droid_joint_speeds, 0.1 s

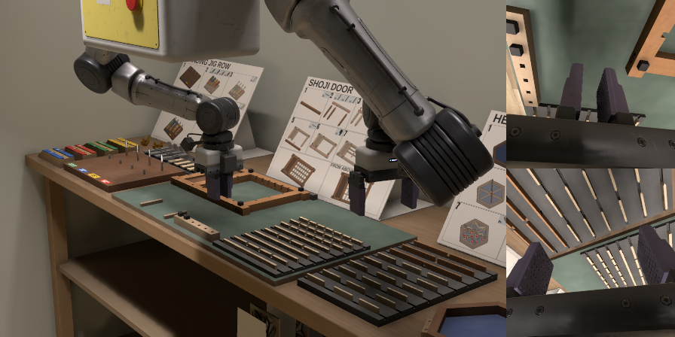R joints 14 47 -51 128 39 -95 -15, 304 -220 153, 0 0 -100, -96 26 0, 94. L joints 15 51 -70 123 31 -79 -21, 245 217 76, 0 0 -100, 100 0 0, 19. Torso joints 625. Base. Camera -652 -1125 581, 57 78 -27, 80 -59 -1

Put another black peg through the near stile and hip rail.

[0.01, -0.01, 0.00, -0.01, 0.00, 0.00, 0.00, 0.00, -0.42, 0.12, -0.18, 0.29, -0.54, 0.03, 0.31, 0.80, 0.000, 0.000, 0.000, 0.00]
